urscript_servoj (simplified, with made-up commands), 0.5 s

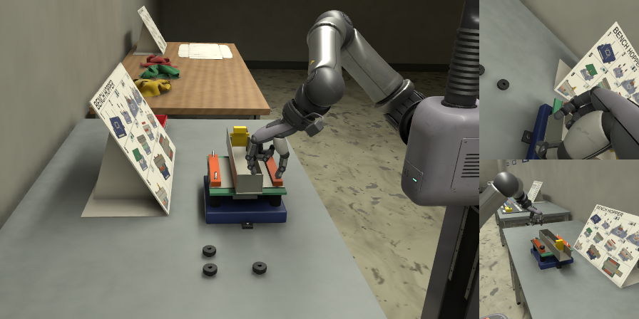R joints 135 13 68 104 -85 -82 107, 458 50 154, -1 0 -100, 92 -39 -1, 23, tips 13 15 104, 12 64 105, 5 37 62, -8 33 55. Torso joints 635. Base. Camera 617 876 522, -12 -92 -38, -99 11 4
servoj([2.3601, 0.2237, 1.1783, 1.8215, -1.4778, -1.4252, 1.8648])
rq_move(182)
set_thumb([0.013, 0.015, 0.104])
set_index([0.012, 0.064, 0.105])
set_middle([0.005, 0.037, 0.062])
set_ring([-0.008, 0.033, 0.055])
set_torso([0.635])
set_base([0.000, 0.000, 0.0000])

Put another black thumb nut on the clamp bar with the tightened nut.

servoj([2.2006, 0.0181, 1.2266, 1.5877, -1.5868, -1.2073, 1.5591])
rq_move(181)
set_thumb([0.013, 0.014, 0.104])
set_base([0.000, 0.000, -0.0002])
